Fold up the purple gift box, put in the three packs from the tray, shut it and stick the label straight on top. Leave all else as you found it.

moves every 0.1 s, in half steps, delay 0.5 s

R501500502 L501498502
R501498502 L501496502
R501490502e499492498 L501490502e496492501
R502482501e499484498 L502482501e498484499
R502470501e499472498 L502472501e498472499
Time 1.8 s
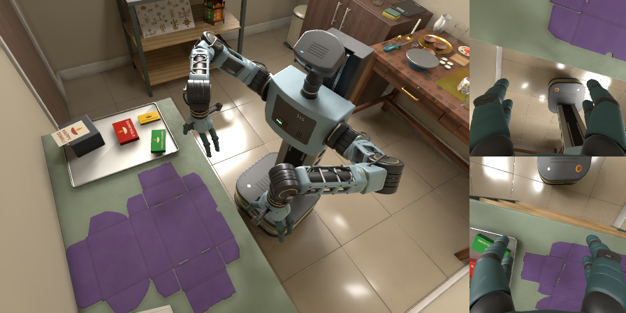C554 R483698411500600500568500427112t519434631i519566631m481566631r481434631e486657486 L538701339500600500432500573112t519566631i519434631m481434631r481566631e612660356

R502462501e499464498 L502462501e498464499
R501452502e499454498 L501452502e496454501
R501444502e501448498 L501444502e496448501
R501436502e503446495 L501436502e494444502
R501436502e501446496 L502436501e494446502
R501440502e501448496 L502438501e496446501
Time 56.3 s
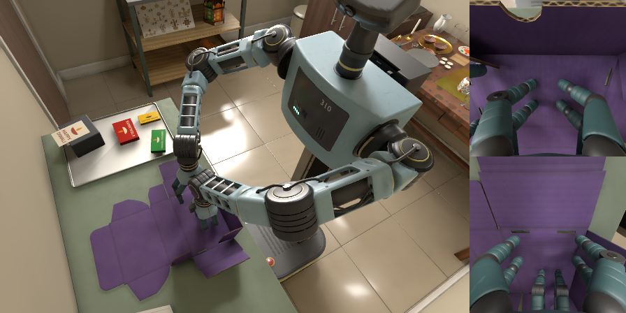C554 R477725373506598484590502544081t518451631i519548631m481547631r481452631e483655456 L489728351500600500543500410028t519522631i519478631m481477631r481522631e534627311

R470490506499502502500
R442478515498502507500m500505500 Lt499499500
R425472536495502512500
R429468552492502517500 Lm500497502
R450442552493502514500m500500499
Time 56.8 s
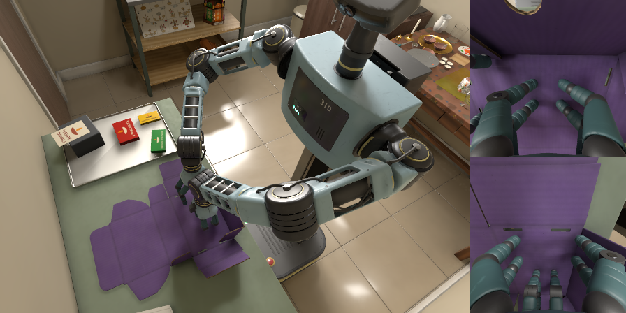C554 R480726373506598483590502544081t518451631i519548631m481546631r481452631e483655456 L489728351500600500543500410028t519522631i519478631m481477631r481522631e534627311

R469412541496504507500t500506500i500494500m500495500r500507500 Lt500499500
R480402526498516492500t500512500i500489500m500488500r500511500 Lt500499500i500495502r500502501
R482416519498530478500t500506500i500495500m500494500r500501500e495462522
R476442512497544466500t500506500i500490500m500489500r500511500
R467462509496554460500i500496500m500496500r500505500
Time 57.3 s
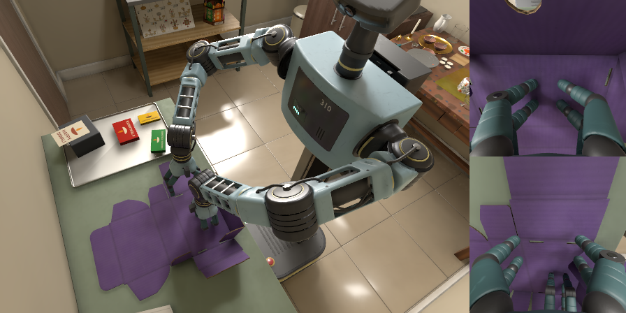C554 R468721380499598480590510542081t518451631i519548631m481550631r481452631e483652462 L489728351500600500543500410028t518522631i519478631m481478631r481522631e534627311

R460480504495558456500t500501500i500499500m500499500r500501500
R455492503493560456500t500510498i500486498m500486498r500513498
R452500500493560456500t500501500i500499500m500498500r500501500 Lm500496501
R452506500493560456500i500501500
R454512498495560456500r500495501 Lm500495501
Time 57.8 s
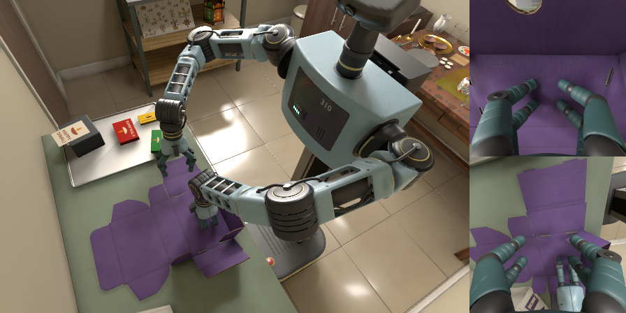C554 R464704385503597477596504528064t518460631i519540631m481542631r481458631e483644471 L489728351500600500543500410028t518523631i519478631m481478631r481522631e534627311

R457516495495560456500 Li500494502r500503501
R461522492495560458500
R464526489493560458500
R470532487493560458500 Lm500495502
R476538486493560458500
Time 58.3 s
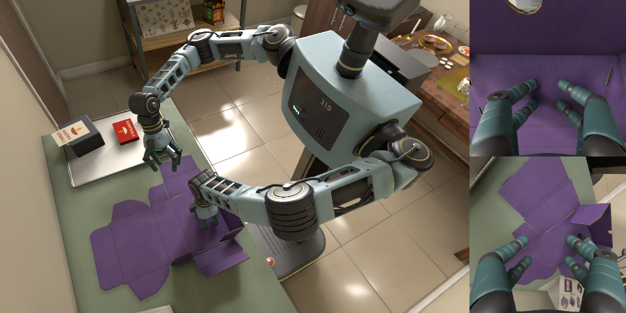C554 R455702386523591465593469481055t518464631i519535631m481535631r481465631e482644469 L489728351500600500543500410028t518523631i519478631m481478631r481522631e534626311

R477542481494556460500 Li500493502
R478544481495552464500
R484534486496536476500
R492518492
Lm500494502
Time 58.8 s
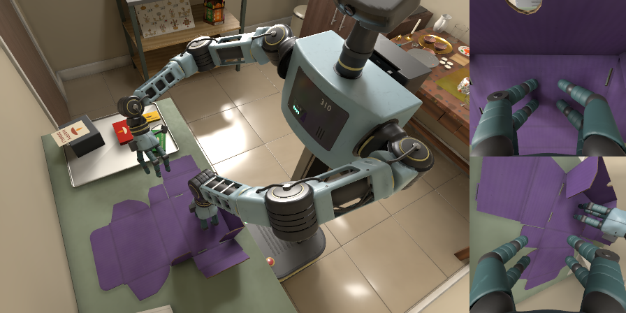C554 R447707384532579448561441447057t518463631i519536631m481536631r481463631e483649465 L489728351500600500543500410028t518523631i519478631m481478631r481522631e534627311

R499500498500500500500 Lt501499501
hold
hold
R501532496 L502522499500498500500i500493502
R500558494
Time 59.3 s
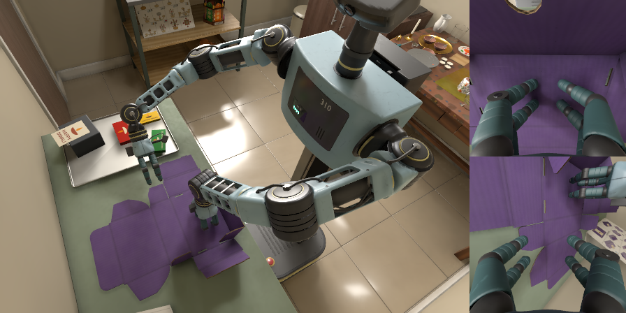C554 R444713381531571436531429436057t518463631i519537631m481536631r481463631e484654462 L489728351500600500543500410028t518523631i519478631m481478631r481522631e534627311

R502562491
R502544491
R505522486 Lt501500500
R509508481 Lm500494501
R508502483 Lt500501500i500493501
Rt500499500r500499500
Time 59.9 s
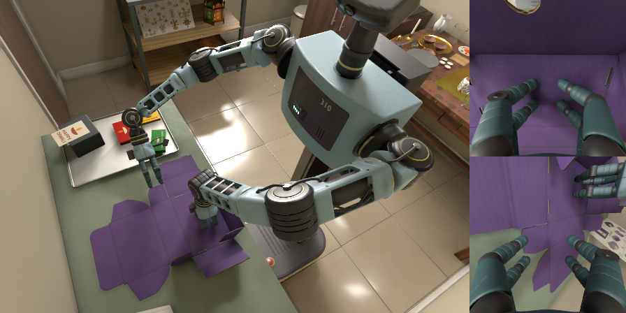C554 R444719380531571436531429437057t518463631i519537631m481536631r481463631e484656459 L489728351500600500543500410028t519522631i519478631m481478631r481522631e534627311

R504496491
R506486490499500498500r500501500 Li500492502
R505472488
R509462485t500502500
R512454476t500504500i500495500m500495500r500505500 Lm500493502
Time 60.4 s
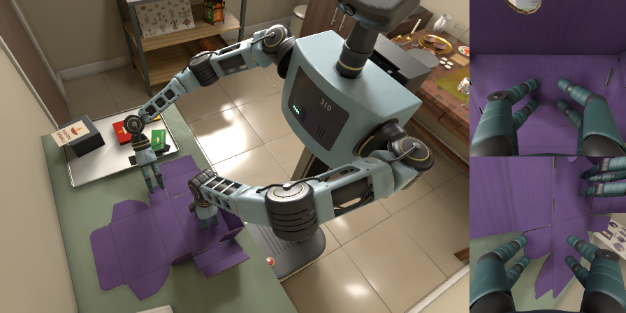C554 R444722378530571437531430436058t518462631i519537631m481536631r481462631e484658456 L489728351500600500543500410028t519522631i519478631m481478631r481523631e534627310

R518450466t500507499i500490499m500490499r500511499
R525450452500500500500i500491499m500491499 Li500491502
R531458438t500509500i500493499m500493499r500513499
R538474426502500499500t500509500i500495499m500495499r500513499
R539492421504500501500t500504501i500498500m500498500r500508500
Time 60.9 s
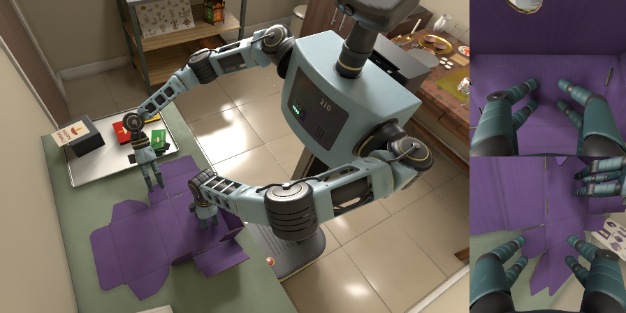C554 R445718377530572437531430436061t518460631i519536631m481536631r481459631e484656458 L489728351500600500543500410028t519523631i519478631m481478631r481523631e534626311

R538512424507500502500t500497501i500502501m500502501r500500501 Li500491503
R534528431507500504500t500493501i500505501m500505501r500495501 Lm500493502
R530546440509500504500t500492501i500506500m500506500r500493501 Lt499501501
R525558452510500506500t500491501i500506500m500506500r500492501
R516560467r500491501
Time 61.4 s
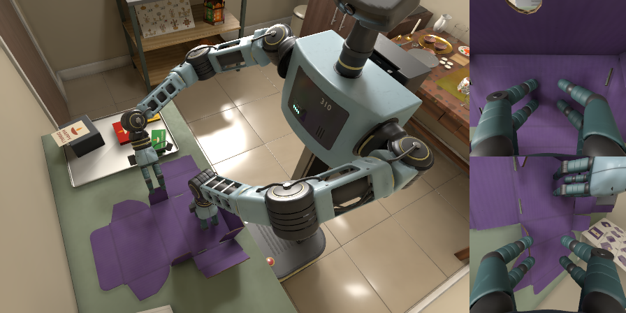C554 R450708367529573439532432434037t518473630i519526630m481526630r481473629e482653458 L489728351500600500543500410028t519522631i519478631m481478631r481523631e534627311

R508548477i500504501m500504501r500493501 Lt500502501m500494502
R505534488502500499500t500495501i500505501m500505501r500494501 Lt500502501
R503522495m500504500 Lm500494502r500504501
R501512498 Lt500502501
R500502500i500501500
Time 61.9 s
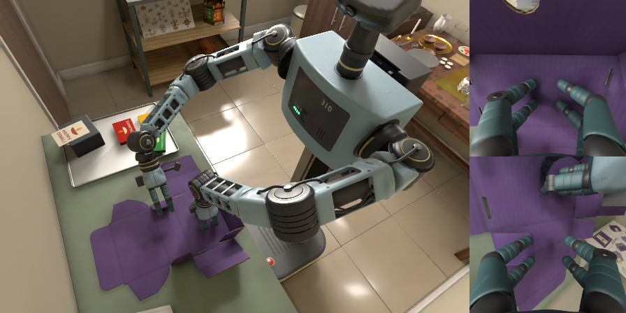C554 R457715353527578444534438430048t518468630i519532630m481532631r481470630e481655447 L489728351500600501543501410028t518521631i519477631m481477631r481522631e535627310

R496480507498500501500t500498500
R490458517 Lt500503501
R483442531493500498500
R480436540493500496500
R479422539493500496500 Li500491502
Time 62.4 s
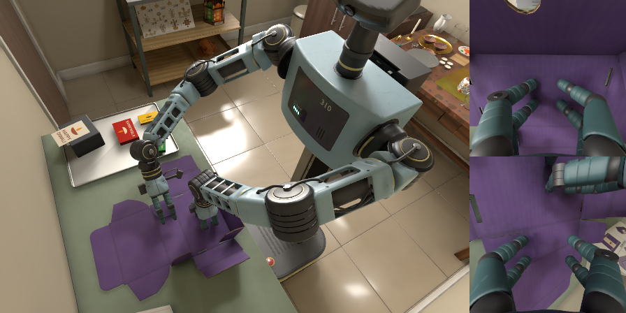C554 R458721351527579445534439429057t518464631i519537631m481537631r481464631e482657443 L489728351500600500543500410028t518522631i519478631m481477631r481522631e535627310

R483410531496502493500t500494500i500507500m500507500r500493500
R487422520504516474500t500483500i500519500m500518500r500482500
R491446513510532452500t500480500i500523500m500523500r500477500
R492466510514544436500t500483499r500482499
R494474510515548430500i500510499 Lm500493501
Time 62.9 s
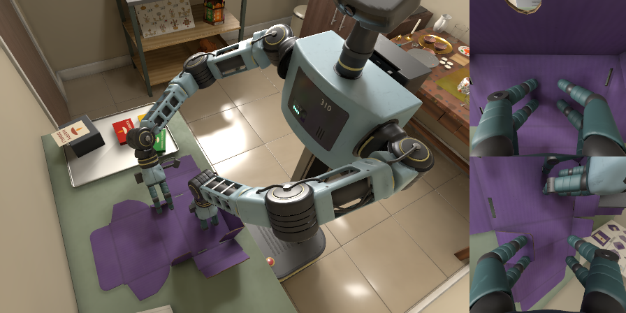C554 R455711357528577442533436431059t518462631i519537631m481537631r481463631e481654450 L489728351500600500543500410028t519522631i519478631m481478631r481523631e535627310

R491478515515550430500
R490484517517550429500t500499500
R489496521517550429500 Lt500503501
R490506523515550430500 Li500490501
R491518521515550430500
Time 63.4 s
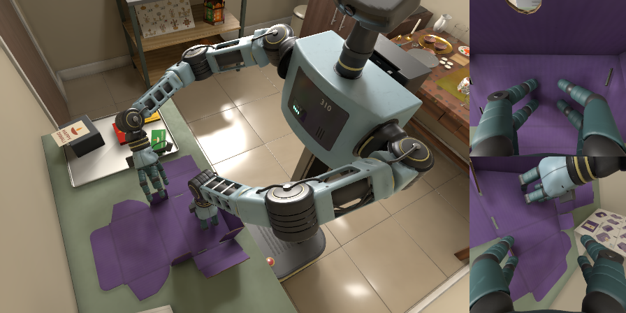C554 R453697361537570439501434425102t518440631i519559632m481559631r481441632e480650454 L489728351500600500543500410028t519522631i519478631m481478631r481523631e535627310

R495526514515550430500
R501530504515550430500
R504530493515550430500e507510511 Li500492502r500503502
R509528487513546432500e490474511 Li500493502m500495502
R509526487514544436500e474444505
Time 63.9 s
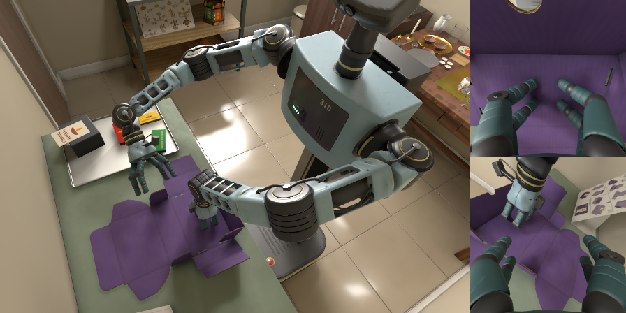C554 R451695365545555430443458430107t518438631i519561631m481561631r481439631e480650455 L489728351500600500543500410029t519522631i519477631m481477631r481523631e535627310

R500522494513534453500e478444502
R496514499508522475500e488468503 Lt500503501i500494502
R496506501e497490503
Re499496502 Lr500503501
Li500494502
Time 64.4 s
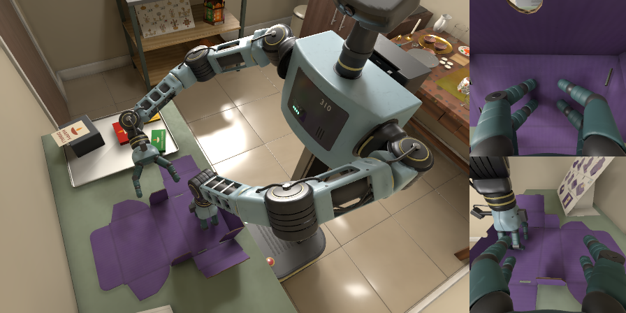C554 R452700364543539419411505455107t518438631i519561631m481561631r481439631e482653457 L489728351500600500544500410030t519522631i519476631m481477631r481523631e534627311

hold
Li500495502
R501524496
R502554493
R506580490
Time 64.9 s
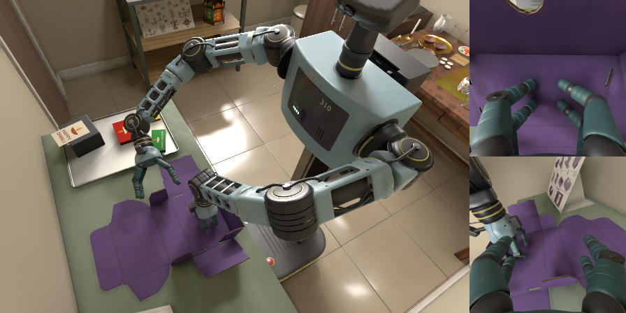C554 R452702364538536415408521467107t518438631i519561631m481561631r481439631e479646457 L489728351500600500544500410030t519523631i519476631m481477631r481523631e534626311

R506590490 Li500495502
R511570495 Lm500495501r500502501
R515538502502500499500
R519502508 Li500496502
R519480508500500500500
R520468511496498499500
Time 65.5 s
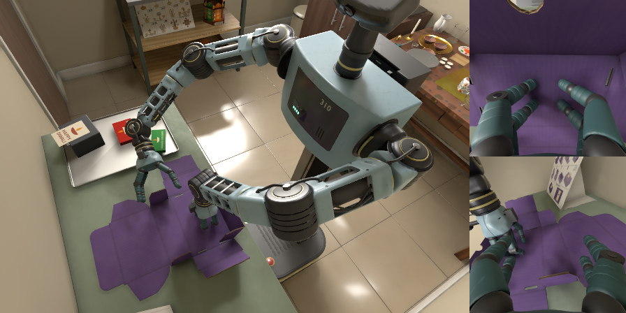C554 R452709364539536415408521467107t518438631i519561631m481561631r481439631e480650453 L489728351500600500544500410030t519523631i519477631m481477631r481523631e534627311

R524462512493496496500
R529462517490494494500m500496502 Lt500502500i500496501
R536462519488492495500t500498500i500502500m500496503r500497500 Lr500501500
R541468524488492495500i500503500
R547472529488492493500t500496500i500504500m500493504r500496500 Lt500501501
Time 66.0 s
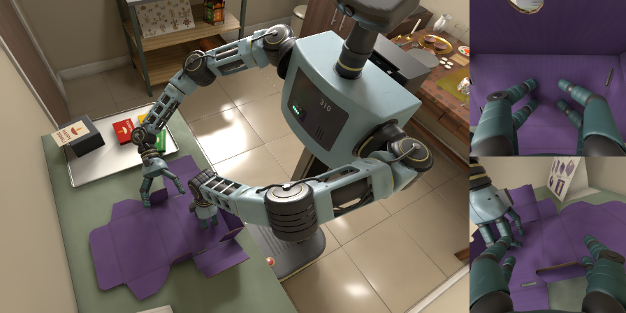C554 R455717364539537415408521467107t518438631i519561631m481563630r481439631e481653452 L489728351500600500544500410030t519523631i519477631m481477631r481523631e534627311

R557480528487494491500t500489495i500511495m500499500r500489495 Li500497502r500500501
R565486528489496490500t500494498i500505499m500492504r500495499
R573494524490498492500t500488493i500513493m500500499r500487493
R572502523492498492500t500493496i500507496m500496501r500493496 Lt500501501
R571512519491500496500t500486491i500516490m500506495r500485490 Lr500500501
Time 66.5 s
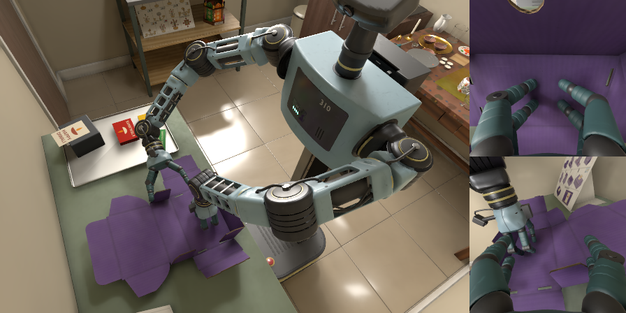C554 R461708367543530415410520462110t518437631i519563631m481572628r481437631e482650461 L489728351500600500544500410030t519523631i519477631m481477631r481524631e534626310

R565522518488500503500t500485490i500517489m500511492r500483489
R554530515487500514500m500512491 Li500498501m500496501
R541538514487500520500m500509493r500492494
R525540510487500522500m500507494 Li500499501
R512540507489500521500t500501501m500501499r500501500 Lm500497501
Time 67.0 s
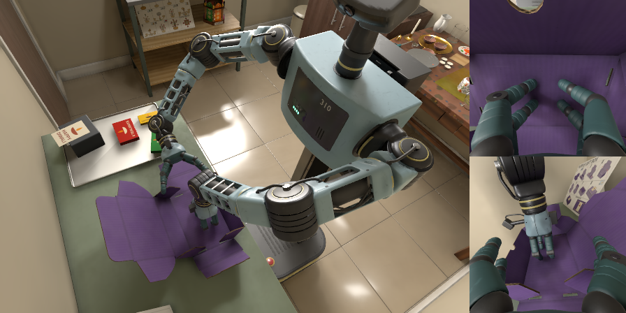C554 R474704373545521413411517458112t518424625i519575626m481581622r481425626e485649471 L489728351500600500544500410030t519523631i519476631m481477631r481523631e534627310

R503534503492500517500m500498502r500501501
R496526501496500509500t500504503i500497502m500493505r500503503
R492520502499502502500t500504503i500496503m500492506r500504503 Li500500501
R490514501i500497502m500494505r500503503
R490510501t500502501i500497502m500495504r500504503
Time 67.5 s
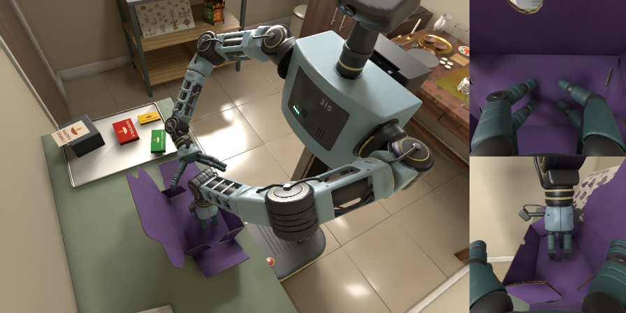C554 R485708376543517411410500456112t518410616i519592615m481593614r481408615e490652477 L489728351500600500544500410030t519523631i519476631m481477631r481523631e534627311

R488510501504500491500i500499501r500502502 Lm500498501
R488510501t500502502i500498502m500495504r500504503 Lr500500501
R488510501t500501501i500499501m500496503r500502502 Li500501501
R488510501t500502501i500497502m500495503r500504502
R488510501i500498501m500497502r500502501 Lr500499500
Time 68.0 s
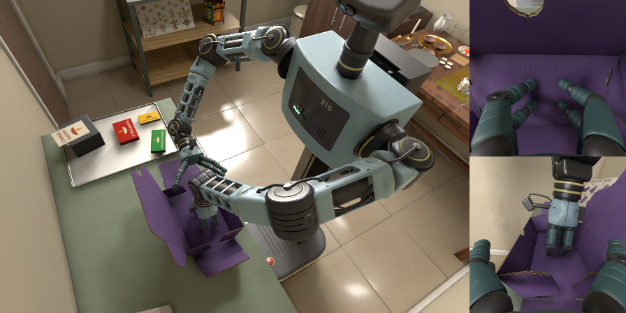C554 R485711376541518410411486457112t518413619i519589617m481589617r481411618e491654477 L489728351500600500544500410030t518523631i519476631m481477631r481523631e534627311

R487510499i500498501m500496502r500502501
R487510499i500500499m500498501
R487510499t500502501i500498501m500496502r500503501 Lt501500500m500498500
R488510501i500499501r500502501 Li500502500
R488510501t500503501i500498502m500495503r500503502
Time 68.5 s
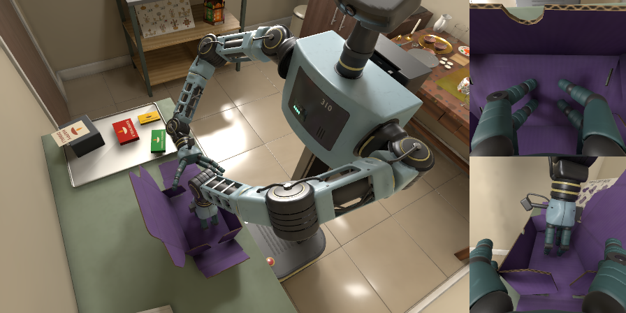C554 R483711377541518411411485456112t518416621i519587619m481586620r481414620e491654476 L489728351500600500544500410030t518523631i519476631m481477631r481523631e534627311

R490510501t500501501i500499501r500502501 Lm500499500
R490510501t500503501i500497501m500494503r500504502
R492510500t500502501i500497501m500494503r500504502
R491512498t500504502i500495503m500491505r500506503
Rt500504502i500494502m500490505r500507503 Lr500498500
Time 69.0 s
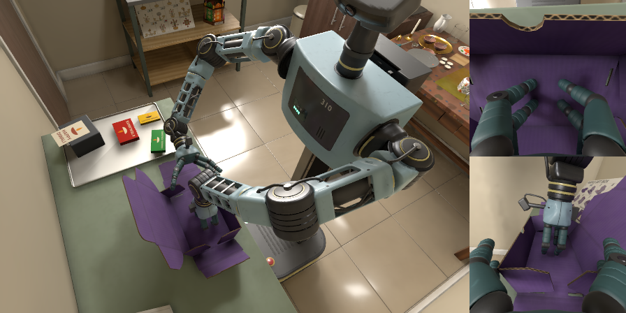C554 R481710377541517410411485456112t518418622i519584621m481584620r481417621e490653476 L489728351500600500544500410030t519523631i519477631m481477631r481523631e534627311

Rt500506503i500493503m500489506r500508504 Lt500500501i500503500
R498512499t500505503r500507503
Rm500491505
Ri500497501r500505502 Li500503501m500500501
Rt500502501i500497501m500492504r500505502
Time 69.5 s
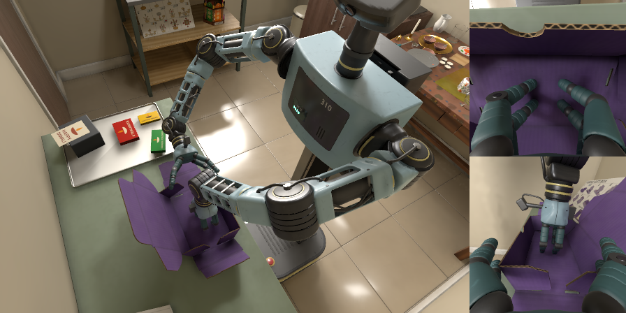C554 R480710377541518410411485457112t518422623i519580623m481582621r481420623e490653476 L489728351500600500544500410030t519523631i519477631m481477631r481523631e534627311

Ri500497501m500492504r500504502 Li500504501
Ri500498501r500504502 Lr500498500
Lt500499500i500503500r500499500
Rt500501501i500499501m500494503r500503502 Li500503500r500501500
Rm500494503r500503502 Lm500499500
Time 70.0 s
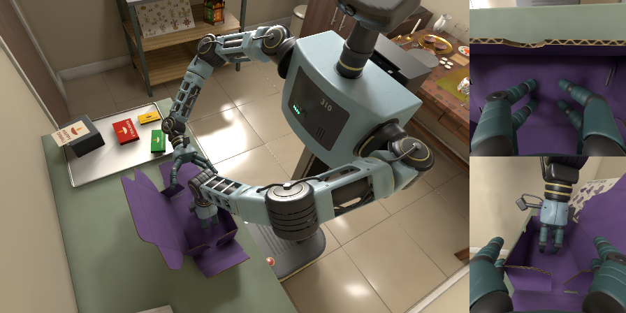C554 R479710377541518410411485457112t518428627i519574626m481576624r481426625e490653476 L489728351500600500544500410030t519523631i519477631m481477631r481523631e534627311

Ri500499501m500494503
Rt500502501i500498501m500493503r500505502 Lt499498500r500502500
Ri500498501m500493503r500505502 Li500503500
Rt500505502i500495502m500491504r500508504
Rt500509504i500491505m500487506r500512506
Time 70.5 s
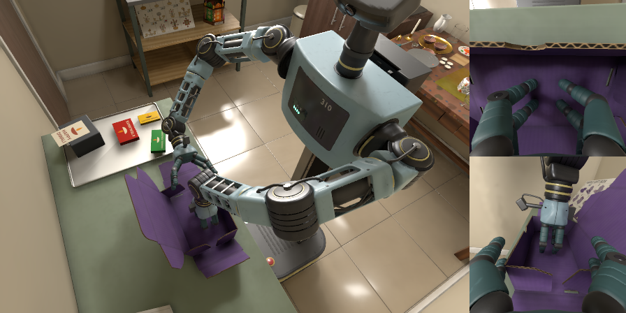C554 R479710377541517410411485456112t518430628i519571627m481573626r481428626e490653476 L489728351500600500544500410030t519524631i519477631m481478631r481521631e534627311

Rt500501502i500498503m500496504r500504504 L503522497
Rm500498502r500503502 Lt500497500r500502501
Ri500502500m500502500r500501501
hold
Rr500502502
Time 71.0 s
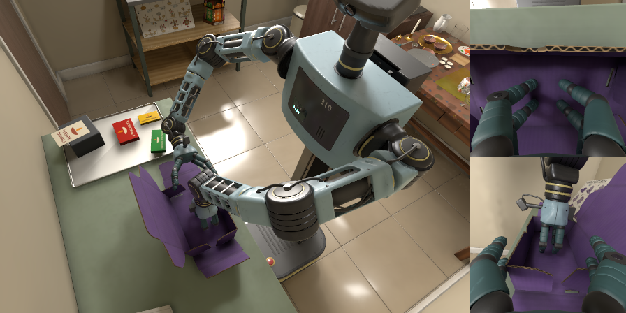C554 R480710377541517411411485456112t518433629i519568628m481569628r481430628e490653476 L489728351500600500544500410030t519523631i519477631m481477631r481522631e534627311

Rm500502500 L503514497
R497518497 L505470497
R495522497r500504502 L508418498t500497500
R498522499r500504501 L508368498t500499500i500501500r500501500
R496522501m500503499 L512350491502500501500t500501500i500498500m500501500r500499500
Rm500504498r500504501 L525362462514500507500t500502500
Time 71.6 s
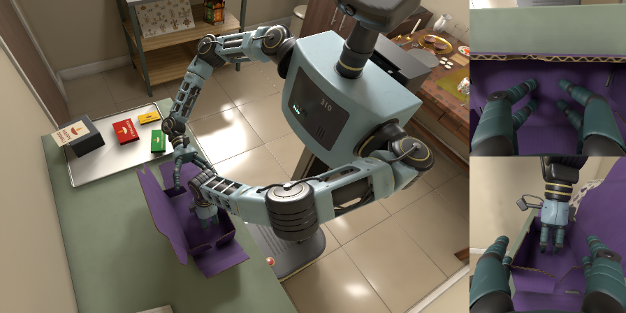C554 R480710377541517411411486456112t518434631i519566631m481565632r481433631e490653475 L489728351500600500544500410030t519523631i519477631m481477631r481522631e534627311

L540384430530500513500
Rm500506497 L556420397542502518500
Rm500507496 L568452375544502519500
Rm500508496r500501500 L574474363544500519500
Rm500509496 L573486359545500521500
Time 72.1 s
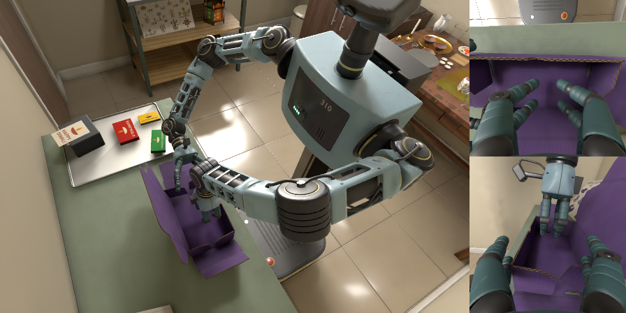C554 R480711377542517411412485456112t518434631i519566631m481563633r481434632e490654475 L491710351499600500544501410025t519521631i519479631m481477631r481524632e537615306

Rm500509496 L568498358547500521500
Rm500509496r500501500 L561512356547500521500
Rm500509496 L549534357545500521500
L538560368542500520500
Rm500507497 L519596408531500517500e504548501
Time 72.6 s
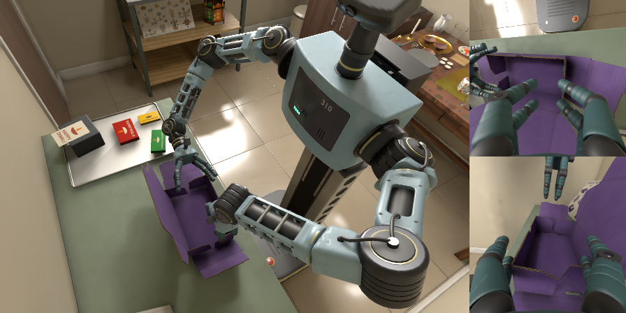C554 R480711377542517411412485456112t518434631i519566631m481562632r481435632e490654475 L502693330487595527541530414028t519522631i519478631m481478631r481523631e567609278

L504618453519500509500
L495596487507500504500
Rm500505499r500501501
Rm500504499 L495518503
Rm500503499
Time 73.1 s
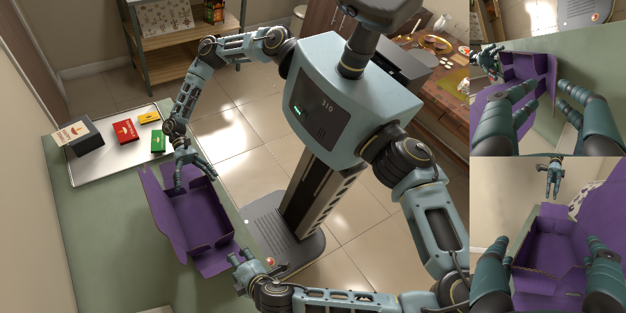C554 R480711377542517411412484456112t518434631i519566631m481567630r481435631e490654475 L515696301473577557534563430029t519523631i519478631m481478631r481522631e599624269

Rm500502499
hold
Rm500501499
L492502500
Rm500501499r500503501 L490502501
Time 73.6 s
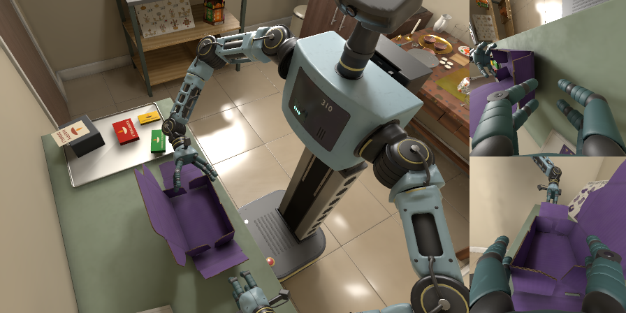C554 R480711376542517411412484456112t518434631i519566631m481569630r481433631e490654475 L516712295469570564531571437029t519523631i519478631m481478631r481522631e595630270

Rm500502499 L488502501
hold
hold
Rm500503499
hold
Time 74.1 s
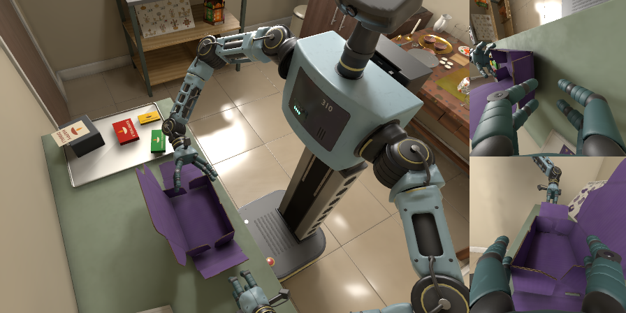C554 R480711376542517411412484456112t518434631i519566631m481567631r481433631e490654475 L516712295469571564531571436029t519523631i519478631m481478631r481522631e594630270

hold
hold
R493518504505504488500 L479516522500502500500
R493518504505506488500 L463526547500504500500
Rm500505499 L452524570
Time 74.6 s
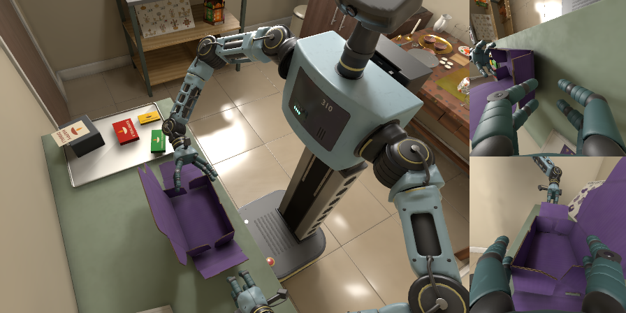C554 R480711377542517411412484456112t518434631i519566631m481566631r481434631e490654475 L515712295469571564531571436029t519523631i519478631m481478631r481522631e594631270

Rm500505498 L455506580
Rr500502500 L457484581
Rm500506497 L459472579
L459472579495500497500
L457480581488500495500
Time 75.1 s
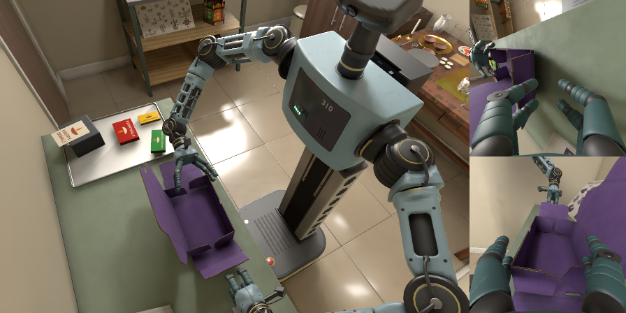C554 R480711377541517410411484457112t518434631i519566631m481565631r481434631e490654475 L513714298470571564530571436029t519523631i519478631m481478631r481522631e591632270

Rm500506497 L459494579476500488500m500499500
Rm500507497r500501501 L463506572467500484500
Rr500500501 L472510553462500481500e406438537
Rm500502499r500499500 L484512533458500480500e412440544
Rm500499501 L493512520458500480500m500496501e423454545
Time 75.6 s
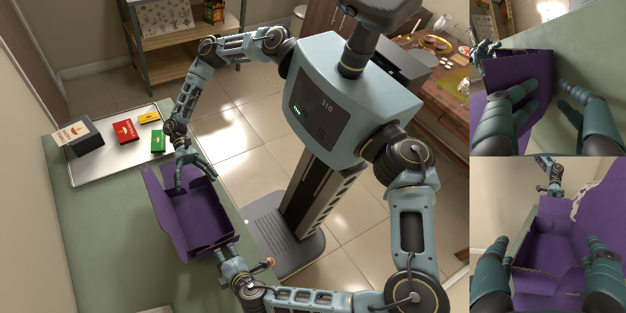C554 R480711376540516410411484457112t518434631i519566631m481565632r481435631e491654475 L504712315471571564530570435028t519523631i519478631m481478631r481522631e583631271

Rm500498501r500499500 L496516518457500478500m500493502e422464551
Rm500496502 L494520516457500478500i500496501m500491503e429476552
Rm500494502 L493522514455502479500i500494502m500488504e430486556
Rm500493503 L491522515455502479500i500492502m500485504e432502557
Rm500493503r500501500 L491526515455500479500i500490503m500483505e433510561
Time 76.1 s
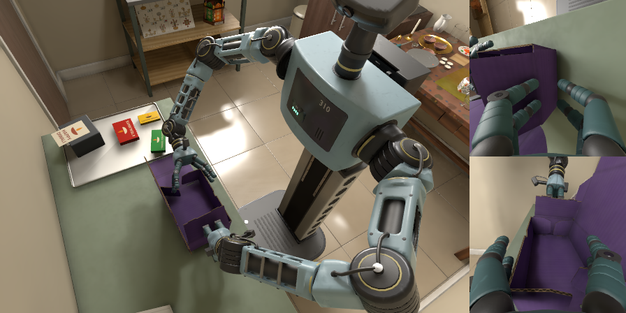C554 R479713377540517410410487458112t518434631i519566631m481572629r481435631e490655475 L498712327478585549536553423027t519523631i519479631m481482630r481522631e566619277

Rm500494503 L496530516455500477500i500490502m500482504e434520565
Rm500495502 L496538516455500477500i500488503m500480505e430528574
R496504501501500498500m500496501r500501500 L495548514454500475500i500486503m500478505e431534582
R494504502500500500500 L494502502502500499500t500499500i500487505m500481506r500499500e503498497
Rm500499500 L496502499509500504500i500483506m500476507e511498487
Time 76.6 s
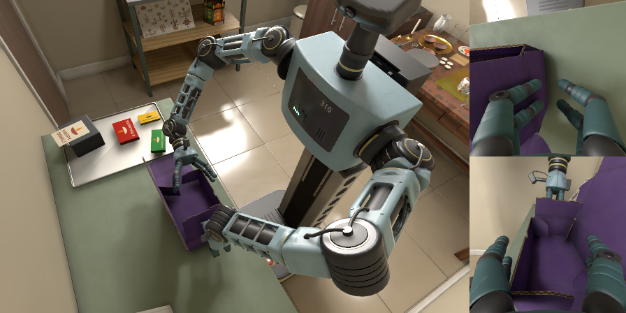C554 R480713377540517410410488458112t518434631i519566631m481570630r481433631e491655475 L497714328492598517541519411024t519523631i519483630m481485628r481522631e552613287

Rm500502499 L495502497i500481506m500474507
Rm500503499 Li500485503m500478504
Rm500503499r500501501 Lm500479503
R500500500499500498500m500503499 Li500488502
R500500500
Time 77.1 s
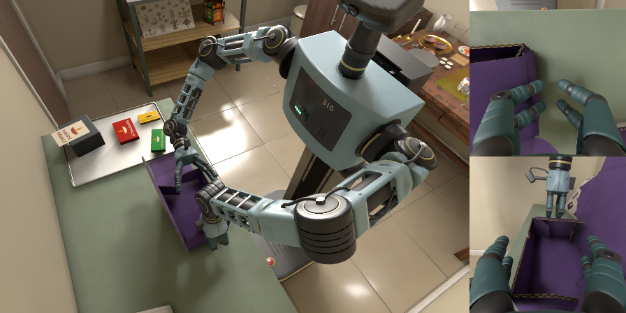C554 R480713377540517410410489458112t518434631i519566631m481563632r481434631e490655475 L497714329502600493542493410019t519522631i519487627m481489627r481522631e543614296

Rr500502502 Li500490501
Lm500482501
Rm500502500r500503502 Li500491501
hold
Rr500504501 Li500492501
